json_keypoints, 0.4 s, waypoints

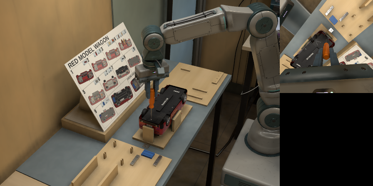R 455 237 219, 1 0 -100, 64 77 1, 17. Camera -48 1219 983, 40 -72 -57, -88 -48 -2
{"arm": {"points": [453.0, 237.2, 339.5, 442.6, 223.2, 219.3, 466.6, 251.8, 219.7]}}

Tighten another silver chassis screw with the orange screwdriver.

{"arm": {"points": [451.7, 237.3, 338.3, 442.9, 238.7, 218.2, 462.9, 236.5, 218.4]}}
